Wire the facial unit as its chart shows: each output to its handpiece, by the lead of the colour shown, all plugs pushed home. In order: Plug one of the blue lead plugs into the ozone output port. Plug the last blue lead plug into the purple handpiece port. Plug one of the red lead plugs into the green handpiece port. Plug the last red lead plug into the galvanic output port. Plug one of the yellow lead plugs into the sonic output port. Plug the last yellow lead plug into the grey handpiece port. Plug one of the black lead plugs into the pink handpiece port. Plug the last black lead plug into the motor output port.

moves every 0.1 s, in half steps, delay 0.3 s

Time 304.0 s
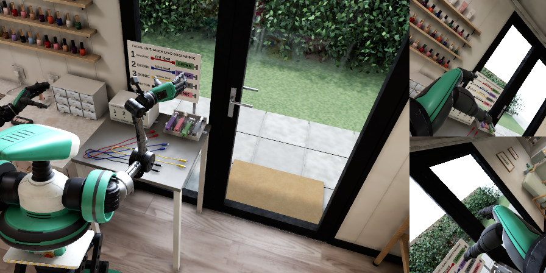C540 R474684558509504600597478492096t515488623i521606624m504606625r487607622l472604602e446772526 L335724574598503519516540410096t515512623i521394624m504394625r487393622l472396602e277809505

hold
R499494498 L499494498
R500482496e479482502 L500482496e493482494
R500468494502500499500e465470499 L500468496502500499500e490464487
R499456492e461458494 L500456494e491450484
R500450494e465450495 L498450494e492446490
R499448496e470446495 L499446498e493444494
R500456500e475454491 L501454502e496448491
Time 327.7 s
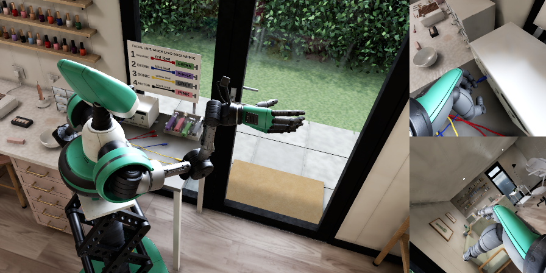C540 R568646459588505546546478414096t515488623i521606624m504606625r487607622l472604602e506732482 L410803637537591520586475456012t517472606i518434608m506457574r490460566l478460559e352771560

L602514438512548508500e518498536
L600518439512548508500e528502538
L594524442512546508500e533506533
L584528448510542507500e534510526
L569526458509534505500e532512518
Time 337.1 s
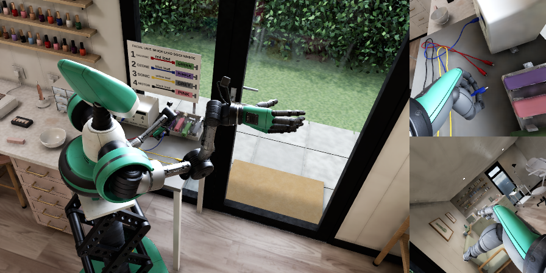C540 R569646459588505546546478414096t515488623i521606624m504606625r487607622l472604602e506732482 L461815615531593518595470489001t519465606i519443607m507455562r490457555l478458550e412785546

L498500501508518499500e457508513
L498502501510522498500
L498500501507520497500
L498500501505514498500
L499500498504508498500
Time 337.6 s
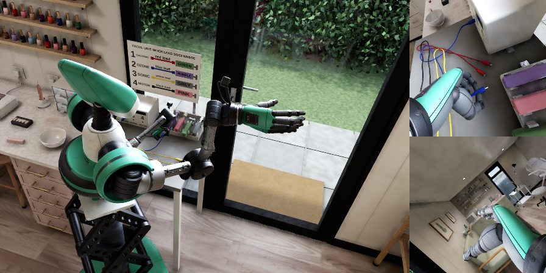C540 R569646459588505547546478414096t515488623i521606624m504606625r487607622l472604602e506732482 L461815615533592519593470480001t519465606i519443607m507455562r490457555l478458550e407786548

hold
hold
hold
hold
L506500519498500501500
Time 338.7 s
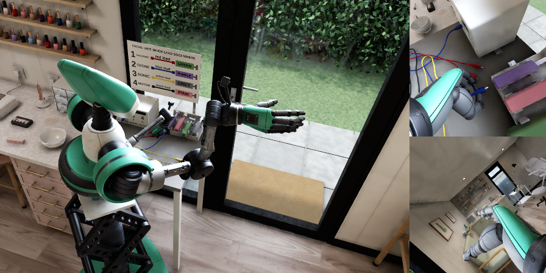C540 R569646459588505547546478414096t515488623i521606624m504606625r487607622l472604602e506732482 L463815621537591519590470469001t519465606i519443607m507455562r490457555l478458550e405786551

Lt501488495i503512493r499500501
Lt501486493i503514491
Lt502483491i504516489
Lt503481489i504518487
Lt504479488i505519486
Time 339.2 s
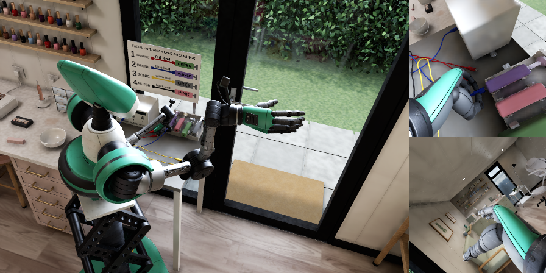C540 R568646458588505547546478414096t515488623i521606624m504606625r487607622l472604602e506732482 L464815625537591519590470469001t518465606i519443607m507455562r490457555l478458550e407785555

Lt504479487i505520485
L504498505497494497500
L507498510492486497500
L507500515492484497500
L507500516494484496500
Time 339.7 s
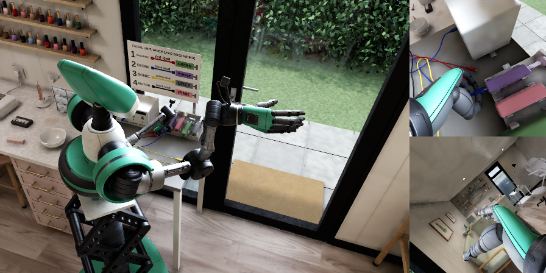C540 R568646458588505547546478414096t515488623i521606624m504606625r487607622l472604602e506732482 L464815625537591519590470469000t517464606i519443607m507455562r489457556l478458551e407785555

L506498519
L507496521
L506498517
L505498515t505479486
hold
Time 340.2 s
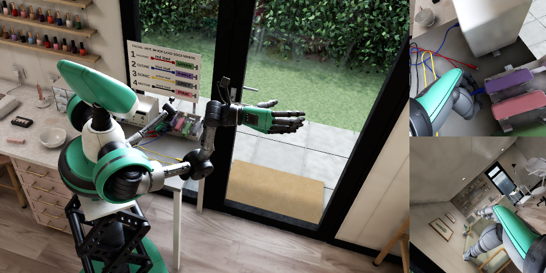C540 R568646458588504547546478414096t515488623i521606624m504606625r487607622l472604602e506732482 L465815626537591518592466481000t516464605i519443607m507455562r489457556l478458551e412784556

hold
hold
L501500511505508502500t503487493i503514492
L498500505508518503500t501498499i501503499
L496500502506518504500t500501500i500499500
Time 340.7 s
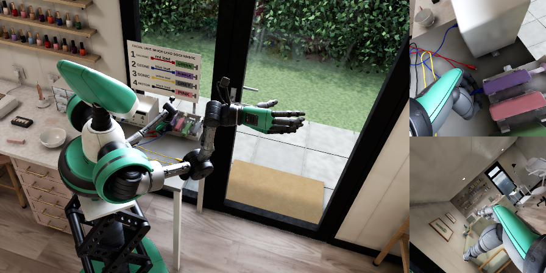C540 R568646458588504547546478414096t515488623i521606624m504606625r487607622l472604602e506732482 L465815627537591518592466481000t515463605i519443607m507455562r489457556l478458551e413784557

L497500499504514505500t500501500
Lt500502500i500499500
Lt500503500i500498500
Lt500507502i499493500m500501503r500501502l501501502
Lt502508502i499493499m500501506r501503504l500501503
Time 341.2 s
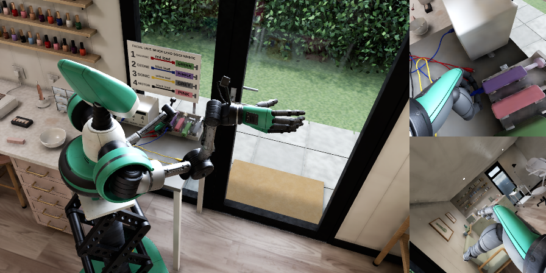C540 R569646459588505547546478414096t515488623i521606624m504606625r487607622l472604602e506732482 L465815627537591518590470469003t515465605i518441608m507455562r489457556l478458551e409785556

Lt502504500i499496500r501502506l500501504
L499496498m500500506r500500504l501502506
L497480493m500500506r500500503
L492464486502504499500t500499500r500500502
L482458484505516502500m500500503r500500502l500500502
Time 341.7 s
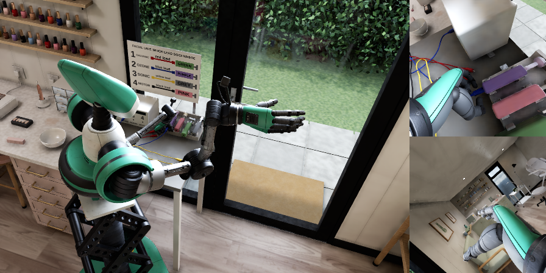C540 R569646459588505547546478414096t515488623i521606624m504606625r487607622l472604602e506732482 L465815627537591518590470469014t517473606i517434607m507456568r490460561l478459554e408785556

L472464482510530507500r500500502
L465482485512540508500r500500502e421508501
L461500491515546509500e399500509
L460514494516550510500l501500500e391494506
L461520496516552510500e395486497
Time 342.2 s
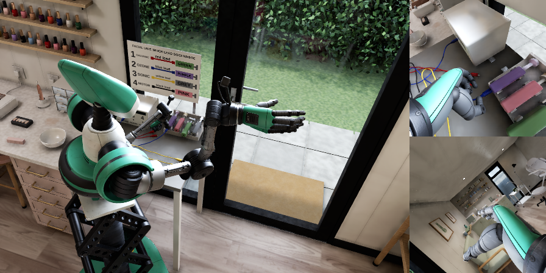C540 R569646459588505547546478414096t515488623i521606624m504606625r487607622l472604602e506732482 L460806623537591517585474454012t517472606i517434608m507456574r490459565l478461559e403786555

L463524497515550509500e398480494
L465520496515546509500
L468518497512542508500
L472516497510536507500
L479512498509526505500
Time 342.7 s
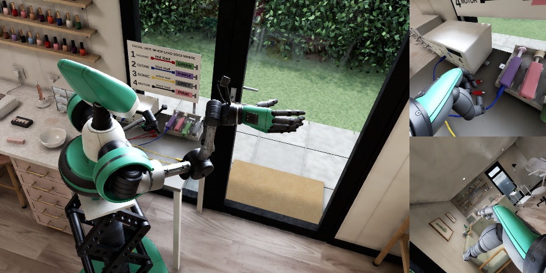C540 R568646459588505547546478414096t515488623i521606624m504606625r487607622l472604602e506732482 L450811622536592513556490418012t517472606i517434608m507456574r490459566l479461559e375784556

L485508500506518504500
L493504499503510501500
hold
L500500500
hold
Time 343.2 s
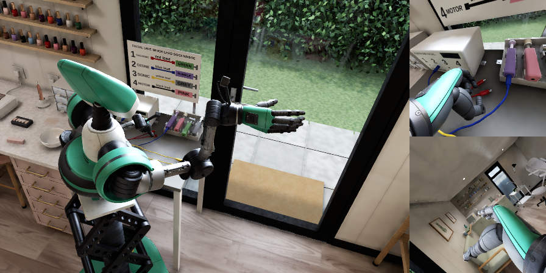C540 R568646459588505547546478414096t515488623i521606624m504606625r487607622l472604602e506732482 L444814622534593511533499406012t517472606i517434608m507456574r490459566l479461559e359777555

hold
L508512507499506498500t500499500
L514528516497512497500t500497499i500503499
L512536517495510498500t500498500i500502500e501498517
L509538509497508499500t501497499i501503499e501498513
L504534505t500500501i500500501
L500524500t500499499i500503499
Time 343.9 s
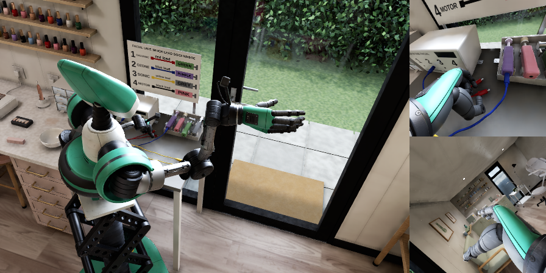C540 R568646459588505547546478414096t515488623i521606624m504606625r487607622l472604602e506732482 L445817623536593508528497404011t517471606i517435608m507456574r490459566l479461559e358777556

L499516498t500501501i499497502
L500504500i500499500
hold
Li499498501
Lt500498500i500501501
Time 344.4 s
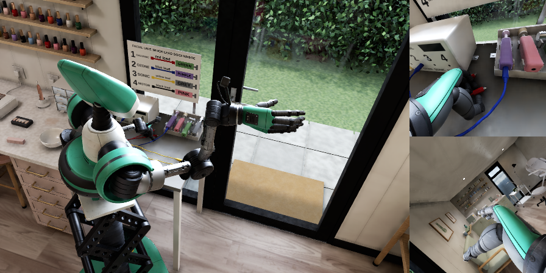C540 R568646459588505547546478414096t515488623i521606624m504606625r487607622l472604602e506732482 L446824624537593506525496403007t517469606i518438607m507456574r490459566l479461559e359777557

Lt500495500i500503501
L500504500i500504501
Li500504501
Lt500501500i500502501
Lt501494496i502507496m500500499r500500499l500500499
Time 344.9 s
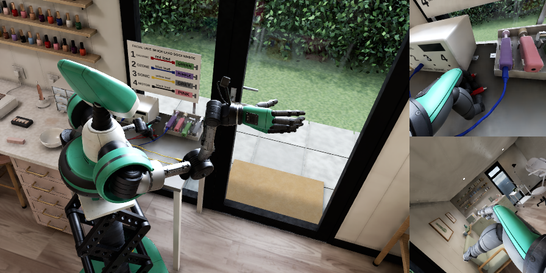C540 R568646459588505547546478414096t515488623i521606624m504606625r487607622l472604602e506732482 L446824624537593506525497403006t518468606i518438607m507456574r490459566l479461559e359777557

Lt502485491i503514491m500500497r500500497l500500497
Lt503479486i504519487
Lm500500497r500500497l501500497
Lt503479487i504519488m500500497r500500497
Lm500500497l501499498
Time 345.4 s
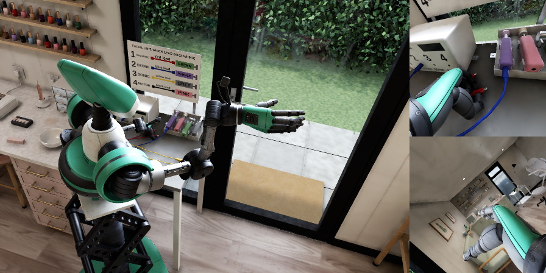C540 R568646459588505547546478414096t515488623i521606624m504606625r487607622l472604602e506732482 L446825624537593506525496403000t518464605i519442606m507456573r490459564l479461558e359777557

Li504520488m500500497r500500497l500500498
Lm500500497l500500498
Lm500500497r500499497l500500498
hold
Li504520487m500500497l500499498
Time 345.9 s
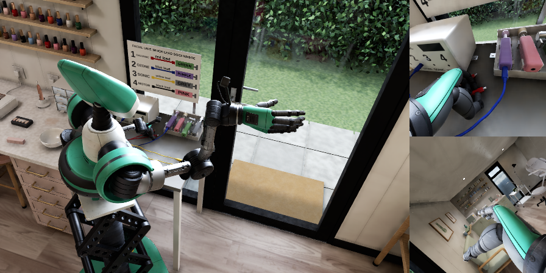C540 R568646459588505547546478414096t515488623i521606624m504606625r487607622l472604602e506732482 L447825624537593506525496403000t518463605i519442606m507456568r490459560l479460554e359777557

Lm500499498r499499499
L497488499
L497470497
L499448494497496499500t502481488i504519487m500500499r500499499l500499499
L509436485497490499500t502485492i503515491r500499498e511504506
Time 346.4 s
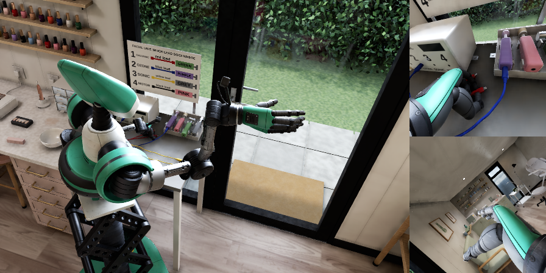C540 R568646459588505547546478414096t515488623i521606624m504606625r487607622l472604602e506732482 L446824624537593506525496403000t518463605i519442607m507455563r490458557l479459551e359777557

L534440469494474496500t501490495i502511494m500499498l500499499e547524503
L559454451490460493500t501488494i502512493m500499499r500499499e589542492
L578474440488452492500t502486491i503514491e618548484
L590490437488448492500t502483489i503516489m500501501e630538481
L592496436487446491500t503481488i502518488r500500501l500500501e626522493
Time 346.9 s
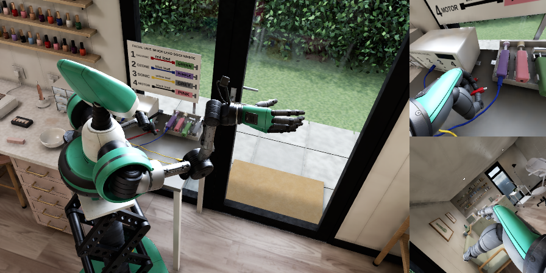C540 R568646459588505546546478414096t515488623i521606624m504606625r487607622l472604602e506732482 L451811619538592508537492408000t518464606i519442607m507454561r490457555l478458550e363778558

L588498438487446491500t504479486i504520486e623510490
L579504446488448492500e618504475
L569508460488450492500e606496467
L551516477488456492500t503483490i504516489r500500499
L532522492490464493500t502487493i503513492m500499499r500499498l500500499e552490489
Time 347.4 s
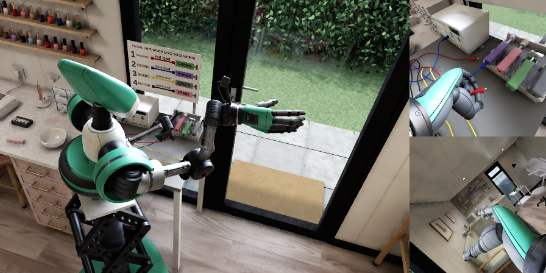C540 R568646459588505546546478414096t515488623i521606624m504606625r487607622l472604602e506732482 L473809603539591516575479437000t517463605i519443607m507455562r490457556l478458551e394787554

L515522504493472494500t502492496i502509495e526492510
L506518508496480495500e514494511
L501510506497488497500m500500501r500500501l501500500
Lt501489495i502510495
hold
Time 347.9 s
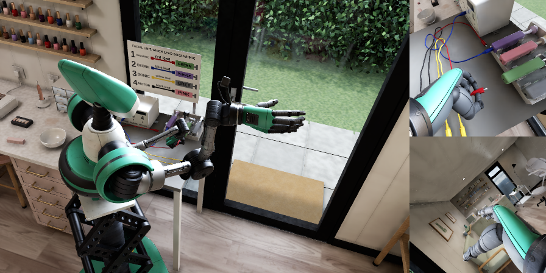C540 R569646459588505546546478414096t515488623i521606624m504606625r487607622l472604602e506732482 L483814600537590522590470469001t518464606i519443607m507454561r490456554l477458550e413785549

hold
L500500500
hold
hold
hold
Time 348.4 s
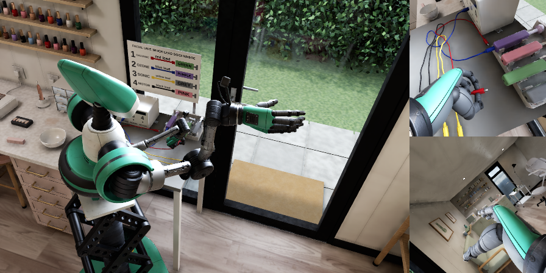C540 R569646459588505547546478414096t515488623i521606624m504606625r487607622l472604602e506732482 L483815600537590523591469472001t517464606i521443607m507454562r490456555l478458550e414784550

L501500502496494502500
L502498505493486503500e528494489
L503498507490480502500e546488470
L503500507488480503500e553482463
L502500505491482504500t502488493i499511494r499501500l500500501e548482470
L502498504493486503500t503486491i500513492e537484479
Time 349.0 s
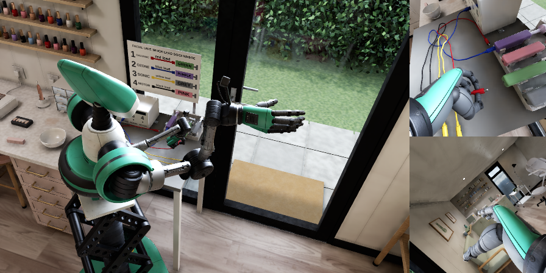C540 R568646459588505547546478414096t515488623i521606624m504606625r487607622l472604602e506732482 L484815601535591522593470477001t517464606i521443607m507454562r490456555l478458550e417784549

L501498502496492502500t503486492
Lt502489495i502511495
hold
hold
Lt503489494
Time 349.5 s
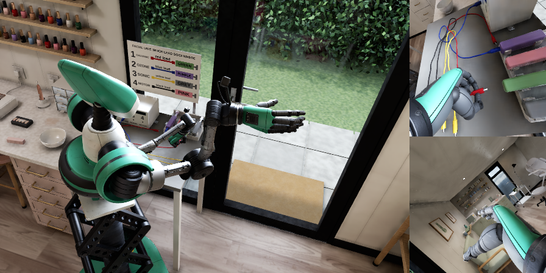C540 R569646459588505546546478414096t515488623i521606624m504606625r487607622l472604602e506732482 L484815602530593519595471493000t517464606i518443607m507454562r489457556l478458551e428780542

hold
hold
hold
L506500519505504498500e493504519
L510500537512508497500e486506537
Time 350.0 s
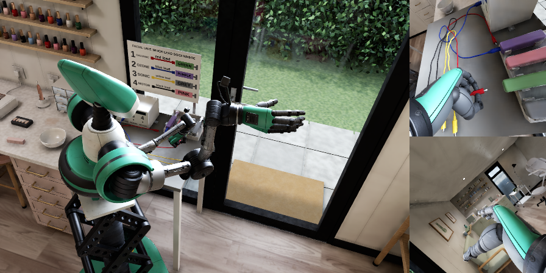C540 R569646459588505547546478414096t515488623i521606624m504606625r487607622l472604602e506732482 L484815602530593519595471493001t516464606i518443608m507454562r489457556l478458551e428780542

L510500542510508498500e486502546
L509500535e491498544
L507498525502502499500e496496535
L506498517e496498526
L506498513e498496521
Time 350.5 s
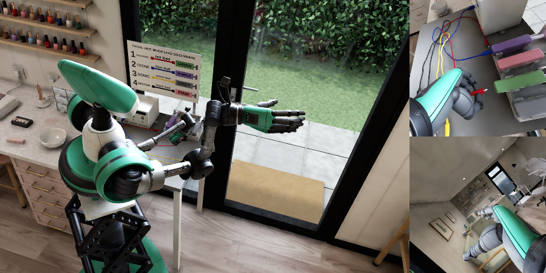C540 R569646459588505547546478414096t515488623i521606624m504606625r487607622l472604602e506732482 L486815608532592523595470487001t517464606i518443608m507454562r489457556l478458551e426780549

L504500514499500498500t502488493i502511493e498496521
L504500518t503485492i503514492
L505500522t504483490i504516490
L508498523t505482489i504518488
L509498524t506480487i505520486
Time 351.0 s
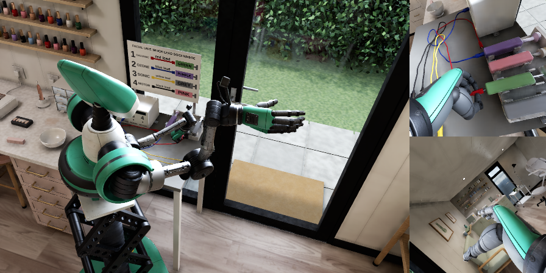C540 R568646458588505547546478414096t515488623i521606624m504606625r487607622l472604602e506732482 L487815612533592523594470486001t516464606i518443608m507454562r489457556l478458551e425779556

L507500525t506478486i505521485
L509500529t507478486
hold
L508500523
hold
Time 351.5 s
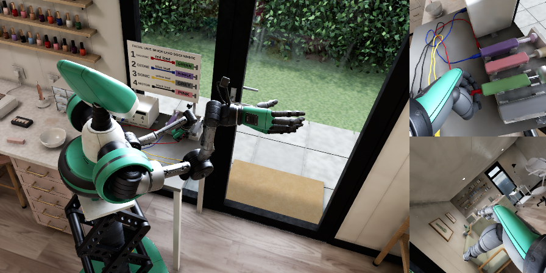C540 R568646458588504547546478414096t515488623i521606624m504606625r487607622l472604602e506732482 L488815615533592523594470486000t512463605i518442607m507454562r489457556l478458551e426778558

hold
L509500524t508484491i504517489
L511500528t503494497i501507497
L511500528t500501500i500501500
L508500527t500502500i500500501
Lt500503501i500499500
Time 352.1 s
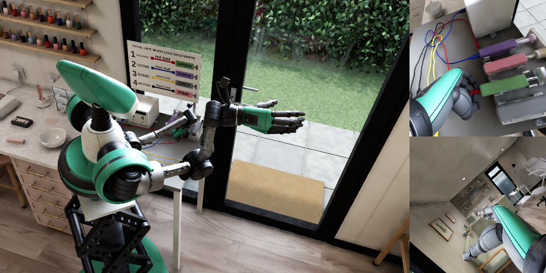C540 R568646458588504547546478414096t515488623i521606624m504606625r487607622l472604602e506732482 L488815616533592523594469487000t510462604i518442607m507454562r489457556l478458551e427778559

Lt500503501
Lt501506501i499496501m500501502r500501501l500501501
Lt504507501i499494501m500502506r500501502l501502504
Lt505506502i499494502m500502507r500502506l501501503
Lt505503502m500501507r500501504l501502505
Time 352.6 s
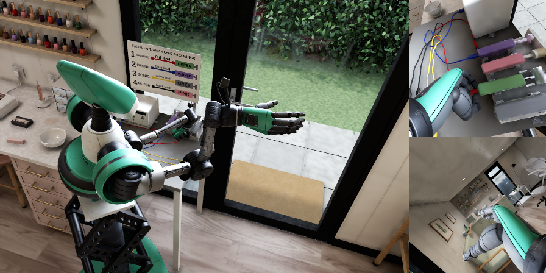C540 R568646457588504546546478414096t515488623i521606624m504606625r487607622l472604602e506732482 L489815616533592523594469487003t510464604i518438606m507454562r489457556l478458551e427777559

Lm500500503r501503504l500500503
Lt502501500m499500503r501502503l500500503
L500504520i500499502m499500504r500501503
L498502510r500500502
L496504500m500499505r500499502l501501502
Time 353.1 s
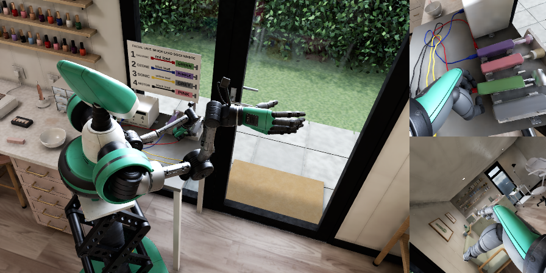C540 R568646457588504546546478414096t515488623i521606624m504606625r487607622l472604602e506732482 L490815617533592523594469487012t516472607i517433607m507457570r490460562l478460556e428777559

L492504488
L490504478i500501501
L494502481i500502500
Li500502499
hold
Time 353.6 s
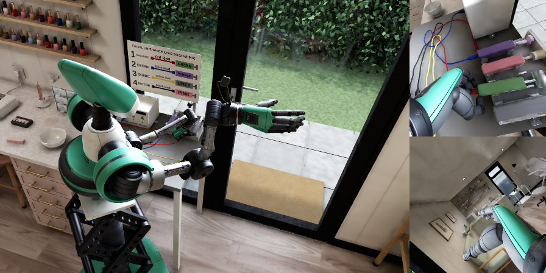C540 R569646459588505547546478414096t515488623i521606624m504606625r487607622l472604602e506732482 L489815617533591524594469487014t517473606i517432609m506457575r490460565l479461559e427778558

Lm500500499
Lm500500498
hold
Lm500500499
hold
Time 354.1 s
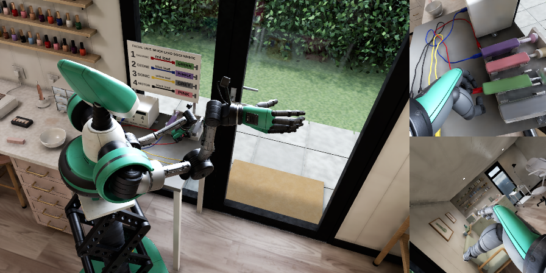C540 R569646459588505547546478414096t515488623i521606624m504606625r487607622l472604602e506732482 L488815614533591523594469486013t517472606i517433608m506456576r490460566l479461560e426779557

Lt500498500i500503500
L500498500t500495500i500505500
Li501505500
L500498500
L500498500i500500499
Lt500499500
Lt501498500
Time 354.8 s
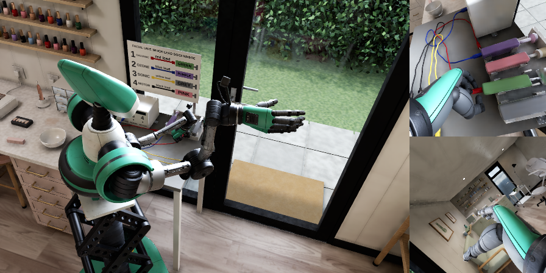C540 R568646459588505547546478414096t515488623i521606624m504606625r487607622l472604602e506732482 L488815614533591523594469486007t517468606i518437609m506456574r490460566l479461560e426779557

Lt500497500
Lt500497500
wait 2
L501498502t500499500
L502498504
L503500503t500499500
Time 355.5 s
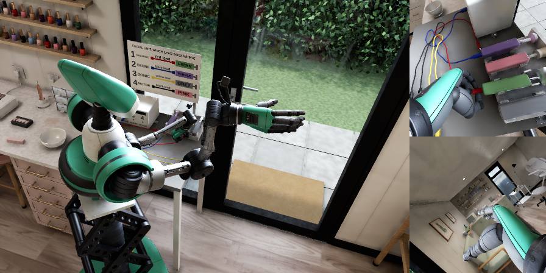C540 R568646459588505547546478414096t515488623i521606624m504606625r487607622l472604602e506732482 L488815614533591523594469486002t517464606i518437608m506456574r490460566l479461560e426779557

Lt501499498i501504498
L504500500t501491493i502512494m500500497r500499498l500500498
Lt502489493i503514493r500500497
L504498500m500500497l501500497
Li502511495m500500497r500500497
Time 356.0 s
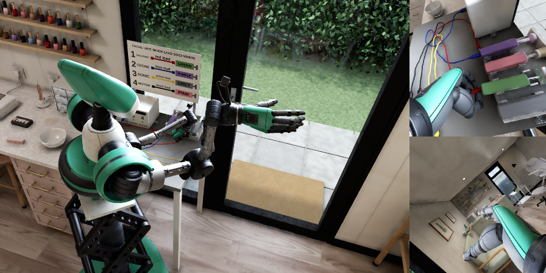C540 R568646459588505547546478414096t515488623i521606624m504606625r487607622l472604602e506732482 L489815615533591523594469486001t518462605i518437607m506456574r490460565l479461559e426779557

L503498503m500500497r500500497l501499498
L505498502t501488492i501513493m500500497r500500497l500500498
L505498502t502486490i503516491m500500497r500500497l500500498
L505500502t502484489i504517490m500500497l500500498
L504500505t502482487i504519488m500500497r500499498l500499498
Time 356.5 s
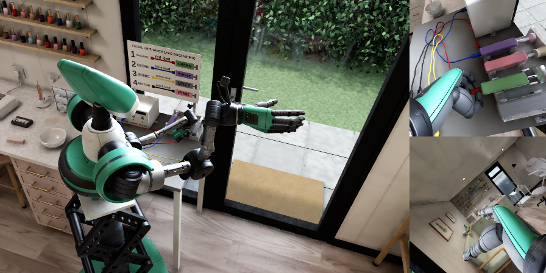C540 R568646459588505547546478414096t515488623i521606624m504606625r487607622l472604602e506732482 L489815614533591523594469486000t518461605i519439607m506456569r491460561l479460556e427778557

L501500506m500500497l500499498
L500498509t502481487i504521488m500499498r499499498
L497498508r499499499l500499499
Lt502482488i504519489m500499499r499499499l500499499
Lt501486490i503515491m500499499r500499499l500499499
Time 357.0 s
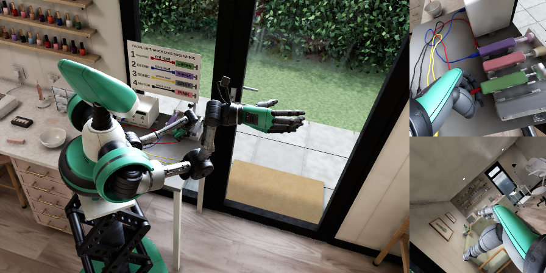C540 R568646459588505547546478414096t515488623i521606624m504606625r487607622l472604602e506732482 L490815615533591523594469486000t519461605i519439607m506456564r491459558l479460552e427778557

L498500501t501486491r500499499
Lt502484489i504517490r500498499
Lt502481486i504519487
L501500508t503480485i505520486
L503500516
L504500518
L503500516
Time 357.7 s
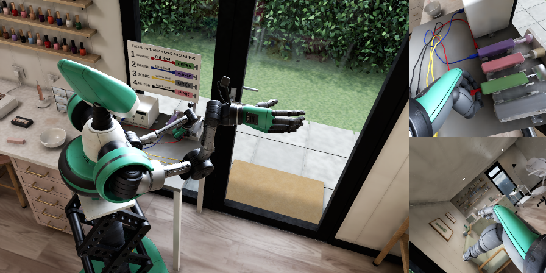C540 R569646459588505547546478414096t515488623i521606624m504606625r487607622l472604602e506732482 L490815616533591523594469486000t518461605i518440607m506454562r490457556l478458551e427778558

L502498514
L501498513
hold
hold
L500500504
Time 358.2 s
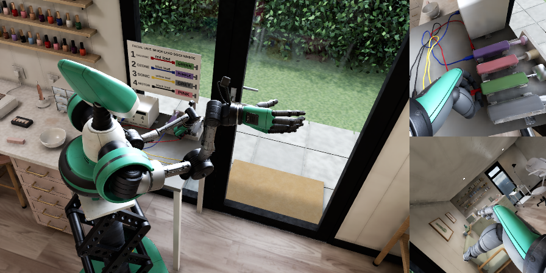C540 R569646459588505547546478414096t515488623i521606624m504606625r487607622l472604602e506732482 L491815620533591523594469486000t518462605i518440607m506454562r490457556l478458551e429776560

hold
L500500504500500500500t502484490i504516491
L498500501t500494497i501506497
L497500499t500501500i500499500
L498500496t500501500
Lt501502500i500498500
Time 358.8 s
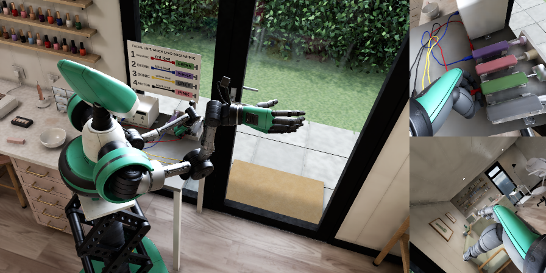C540 R568646458588505547546478414096t515488623i521606624m504606625r487607622l472604602e506732482 L491815620533591523594469486000t518461606i518440607m506454562r490457556l478458551e429776561

Lt501502500i500498500
Lt500508500i499495500m500501502r500501501l500501501
L499500498i499495500m500502506r500501502
Lt499506500i500497500m500502507r500502506l501502505
L499496498i500501500m500501507r500501504l501501503
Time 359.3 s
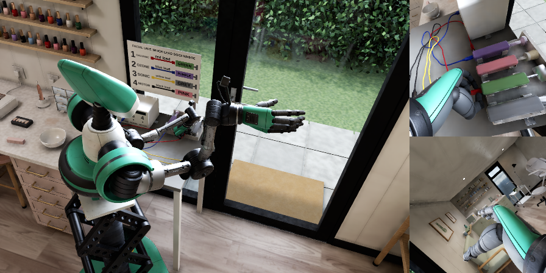C540 R568646459588505547546478414096t515488623i521606624m504606625r487607622l472604602e506732482 L490815620533591523594469486004t519465606i518437607m506454562r490457556l478458551e429776560

L497480493i500501500m500500506r500501507l501502504
L492462486501504502500r500501505l500501504
L482450489499516507500r500501503e500506480
L471448494500530513500m500500501r500500502e507508462
L461464500498542519500l501500501e491512471
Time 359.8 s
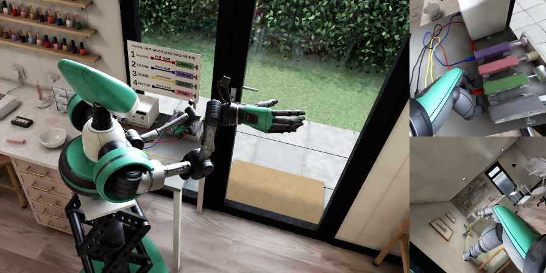C540 R569646459588505547546478414096t515488623i521606624m504606625r487607622l472604602e506732482 L490812619533591523594469486012t518472606i517434607m506457573r490459563l479461556e429776560

L458484508497548523500e470516496
L456496515497552523500
L458502519499552522500
L460502518499552522500
L461502516497552523500
